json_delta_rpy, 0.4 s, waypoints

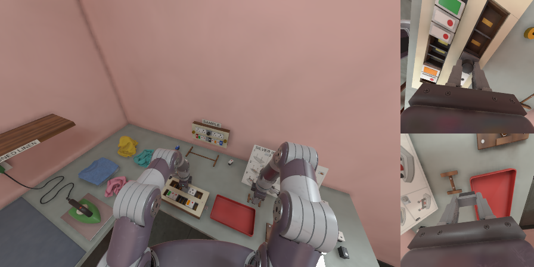R 393 -315 134, -1 -1 -100, -92 39 0, 42. L 485 109 72, 0 0 -100, 99 -11 0, 26. Base. Camera 22 1 914, 77 2 -63, 2 -100 0

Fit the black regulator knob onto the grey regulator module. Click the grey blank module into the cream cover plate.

{"right": {"position": {"x": 3.2, "y": 0.1, "z": -0.7}, "rotation": {"roll": 0.0, "pitch": 0.0, "yaw": 0.5}, "grip": 0.34}, "left": {"position": {"x": 1.6, "y": -0.3, "z": 0.7}, "rotation": {"roll": -0.4, "pitch": 0.3, "yaw": 0.0}, "grip": 0.00}, "base": {"forward": 0.1, "left": -0.1, "turn_left": 0.0}}
